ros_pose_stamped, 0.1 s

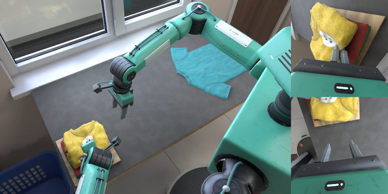R 547 108 160, 5 17 -98, 94 -33 -1, 55. L 546 287 65, 56 -20 -80, -76 27 -60, 5. Base. Camera 133 499 921, 37 -52 -77, -80 -60 2
right_pose: {position: {x: 0.5471, y: 0.1077, z: 0.1598}, orientation: {x: -0.813, y: -0.576, z: -0.071, w: 0.054}}
right_gripper: {position: 0.0553}
left_pose: {position: {x: 0.5464, y: 0.2874, z: 0.0645}, orientation: {x: -0.548, y: 0.775, z: -0.256, w: 0.181}}
left_gripper: {position: 0.0053}
base: {forward: 0.0000, left: 0.0000, turn_left: 0.000}

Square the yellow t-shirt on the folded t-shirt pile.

right_pose: {position: {x: 0.5474, y: 0.1075, z: 0.1596}, orientation: {x: -0.813, y: -0.576, z: -0.071, w: 0.054}}
left_pose: {position: {x: 0.5419, y: 0.2892, z: 0.0649}, orientation: {x: -0.545, y: 0.770, z: -0.272, w: 0.191}}
left_gripper: {position: 0.0067}
base: {forward: 0.0000, left: -0.0002, turn_left: 0.000}
